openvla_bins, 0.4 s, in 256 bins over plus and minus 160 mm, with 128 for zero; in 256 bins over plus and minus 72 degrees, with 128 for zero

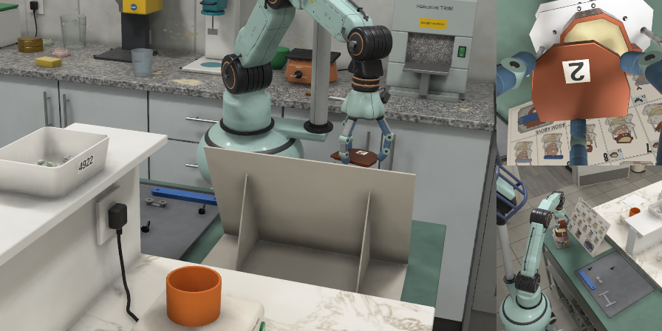R 250 -28 1653, -4 94 35, 33 34 -88, 83, tips 0 -51 147, 43 23 147, -42 23 147. Base. Camera 741, 3 -94 -35

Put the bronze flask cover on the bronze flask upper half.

140 160 138 129 122 126 122 128 128 128 128 128 128 128 128 128 128 128 128
